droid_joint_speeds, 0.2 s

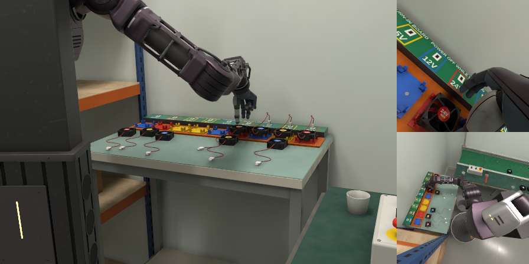R joints -9 49 15 92 40 -57 16, 419 -487 63, 0 0 -100, 93 -37 1, 63, tips 13 1 104, 20 77 105, 5 77 105, -8 34 54, -18 33 49. Torso joints 731. Base. Camera -962 -442 379, 97 7 -25, 6 -100 -3

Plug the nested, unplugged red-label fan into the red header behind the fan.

[0.00, 0.03, 0.02, 0.02, 0.03, -0.04, 0.01, 0.23, 0.000, 0.000, 0.000, 0.000, 0.000, 0.000, 0.000, 0.000, 0.000, 0.000, 0.000, 0.000, 0.000, 0.000, 0.000, 0.000, 0.000, 0.000, 0.00]
